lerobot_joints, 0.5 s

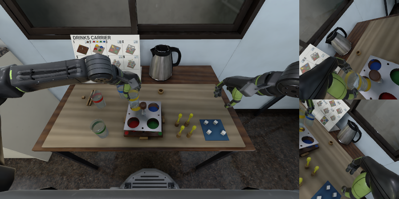R joints 113 86 -107 134 73 -63 38, 391 -293 214, 0 0 -100, 97 25 0, 40, tips 15 19 124, 24 74 125, 6 75 125, -10 40 66, -21 39 60. L joints 89 43 -90 120 60 -66 53, 457 76 181, 0 1 -100, -87 50 1, 51, tips 15 -14 124, 24 -79 125, 6 -81 125, -10 -42 56, -22 -42 51. Torso joints 383. Base. Head 0 52. Camera 98 -2 586, 62 0 -78, 0 -100 0
{"right_j1.pos": 113.2, "right_j2.pos": 86.3, "right_j3.pos": -107.1, "right_j4.pos": 133.9, "right_j5.pos": 73.4, "right_j6.pos": -62.6, "right_j7.pos": 37.7, "right_grip.pos": 42, "right_thumb_x.pos": 14.9, "right_thumb_y.pos": 19.2, "right_thumb_z.pos": 124.0, "right_index_x.pos": 24.1, "right_index_y.pos": 73.8, "right_index_z.pos": 125.1, "right_middle_x.pos": 5.9, "right_middle_y.pos": 74.6, "right_middle_z.pos": 125.3, "right_ring_x.pos": -9.8, "right_ring_y.pos": 40.1, "right_ring_z.pos": 65.8, "right_little_x.pos": -21.1, "right_little_y.pos": 38.8, "right_little_z.pos": 59.6, "left_j1.pos": 89.0, "left_j2.pos": 43.0, "left_j3.pos": -89.8, "left_j4.pos": 119.7, "left_j5.pos": 60.3, "left_j6.pos": -66.1, "left_j7.pos": 53.1, "left_grip.pos": 53, "left_thumb_x.pos": 15.3, "left_thumb_y.pos": -13.8, "left_thumb_z.pos": 124.3, "left_index_x.pos": 23.9, "left_index_y.pos": -79.2, "left_index_z.pos": 125.2, "left_middle_x.pos": 6.3, "left_middle_y.pos": -81.2, "left_middle_z.pos": 125.3, "left_ring_x.pos": -9.8, "left_ring_y.pos": -42.0, "left_ring_z.pos": 56.1, "left_little_x.pos": -22.1, "left_little_y.pos": -42.2, "left_little_z.pos": 51.0, "t1.pos": 383.3, "forward.pos": 0.0, "left.pos": 0.0, "turn_left.pos": 0.0, "pan.pos": 0.0, "tilt.pos": 51.6}

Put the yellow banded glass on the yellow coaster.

{"right_j1.pos": 113.1, "right_j2.pos": 86.4, "right_j3.pos": -107.2, "right_j4.pos": 133.9, "right_j5.pos": 73.2, "right_j6.pos": -62.4, "right_j7.pos": 37.7, "right_grip.pos": 42, "right_thumb_x.pos": 14.8, "right_thumb_y.pos": 19.1, "right_thumb_z.pos": 123.8, "right_index_x.pos": 24.2, "right_index_y.pos": 73.8, "right_index_z.pos": 125.1, "right_middle_x.pos": 6.3, "right_middle_y.pos": 74.6, "right_middle_z.pos": 124.6, "right_ring_x.pos": -9.9, "right_ring_y.pos": 40.2, "right_ring_z.pos": 65.3, "right_little_x.pos": -21.3, "right_little_y.pos": 39.2, "right_little_z.pos": 59.2, "left_j1.pos": 88.5, "left_j2.pos": 42.3, "left_j3.pos": -90.2, "left_j4.pos": 119.4, "left_j5.pos": 59.2, "left_j6.pos": -65.3, "left_j7.pos": 53.8, "left_grip.pos": 38, "left_thumb_x.pos": 15.4, "left_thumb_y.pos": -28.9, "left_thumb_z.pos": 122.4, "left_index_x.pos": 23.2, "left_index_y.pos": -72.1, "left_index_z.pos": 124.4, "left_middle_x.pos": 6.1, "left_middle_y.pos": -72.7, "left_middle_z.pos": 123.3, "left_ring_x.pos": -10.0, "left_ring_y.pos": -41.3, "left_ring_z.pos": 56.5, "left_little_x.pos": -21.8, "left_little_y.pos": -42.2, "left_little_z.pos": 50.9, "t1.pos": 384.1, "forward.pos": 0.0, "left.pos": 0.0, "turn_left.pos": 0.0, "pan.pos": -0.1, "tilt.pos": 51.5}
